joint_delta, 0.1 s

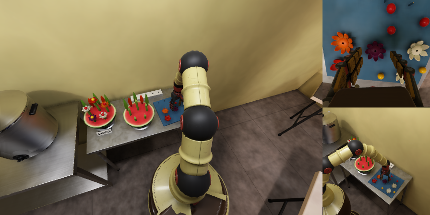R joints 38 34 32 81 0 32 -33, 514 -376 64, 1 0 -100, -10 -100 0, 70. Torso joints 299. Camera 37 142 983, 47 -36 -80, -60 -80 0

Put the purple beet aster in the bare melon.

R499505501497500497501500
